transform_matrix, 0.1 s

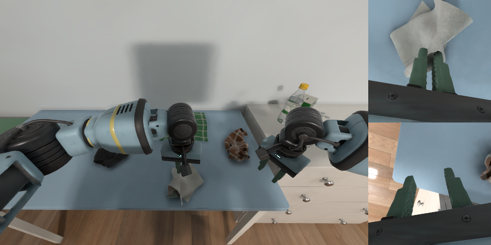R 439 -280 912, 0 0 -100, 86 51 0, 41. L 449 8 915, -1 0 -100, 11 99 0, 9. Base. Head 0 40. Camera 192 0 1337, 77 0 -64, 0 -100 0
right matrix: -0.509 0.861 -0.002 0.439 0.861 0.509 0.000 -0.280 0.001 -0.001 -1.000 0.912; gripper: 0.041
left matrix: -0.994 0.109 -0.009 0.449 0.109 0.994 0.001 0.008 0.009 0.000 -1.000 0.915; gripper: 0.009
base: 0.000 0.000 0.000
head: 0.001 0.699

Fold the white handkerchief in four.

right matrix: -0.509 0.861 -0.001 0.439 0.861 0.509 0.000 -0.280 0.000 -0.001 -1.000 0.912
left matrix: -0.984 0.178 -0.008 0.455 0.178 0.984 0.002 0.014 0.009 0.000 -1.000 0.938; gripper: 0.005
